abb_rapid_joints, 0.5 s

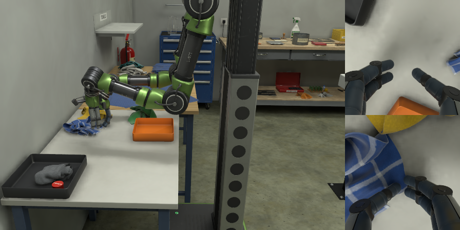R joints -4 5 85 23 -56 142, 553 -152 17, 0 0 -100, -82 -57 0, 4, tips 0 -11 145, 12 10 147, -12 10 147. L joints -8 7 101 33 -85 126, 529 102 127, -1 1 -100, 42 -91 -1, 30, tips 0 24 145, 12 -22 146, -12 -22 146. Torso joints 708. Base. Camera 179 1397 686, 0 -93 -37, -100 -1 1
T_ROB_R: MoveAbsJ [-4.1,5.1,84.6,23.2,-56.0,141.9], vmax, fine, tool0;
T_ROB_R: g_MoveTo 4.1;
T_ROB_R: Set_thumb [0.0,-11.1,144.8];
T_ROB_R: Set_index [11.5,10.4,146.8];
T_ROB_R: Set_middle [-11.5,9.8,146.7];
T_ROB_L: MoveAbsJ [-7.6,7.3,100.5,32.8,-85.0,126.2], vmax, fine, tool0;
T_ROB_L: g_MoveTo 29.6;
T_ROB_L: Set_thumb [0.0,24.3,145.4];
T_ROB_L: Set_index [11.5,-22.4,146.4];
T_ROB_L: Set_middle [-11.5,-22.5,146.4];
Set_torso [708.0];
Set_base [0.0,0.0,0.0];

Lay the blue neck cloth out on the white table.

T_ROB_R: MoveAbsJ [-4.1,5.2,84.1,23.1,-55.8,141.9], vmax, fine, tool0;
T_ROB_R: g_MoveTo 0.0;
T_ROB_R: Set_thumb [0.0,-9.7,145.0];
T_ROB_R: Set_index [11.5,0.4,147.1];
T_ROB_R: Set_middle [-11.5,0.2,147.0];
T_ROB_L: MoveAbsJ [-7.6,7.5,100.4,32.8,-85.0,126.2], vmax, fine, tool0;
T_ROB_L: g_MoveTo 30.1;
T_ROB_L: Set_thumb [0.0,24.6,145.0];
T_ROB_L: Set_index [11.5,-22.7,146.5];
T_ROB_L: Set_middle [-11.5,-22.7,146.5];
Set_base [0.0,0.1,0.0];
